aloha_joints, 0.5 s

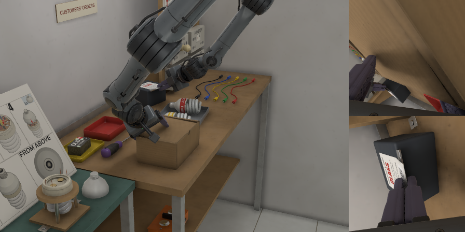R joints 45 28 -110 33 20 -19 21, 653 -406 85, 83 -15 -53, -52 10 -85, 6. L joints 38 21 -80 56 -31 17 64, 456 6 81, 7 -77 -63, 69 50 -53, 85. Torso joints 741. Base. Camera -236 1160 661, 44 -82 -37, -88 -47 0
[0.662, 0.374, -1.390, 0.975, -0.539, 0.293, 1.117, 0.91, 0.777, 0.484, -1.916, 0.584, 0.342, -0.335, 0.367, 0.06, 0.741, 0.000, 0.000, 0.000]

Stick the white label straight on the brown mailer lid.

[0.662, 0.411, -1.375, 1.049, -0.547, 0.243, 1.134, 0.90, 0.803, 0.537, -1.919, 0.687, 0.342, -0.374, 0.339, 0.00, 0.741, 0.000, 0.000, 0.000]
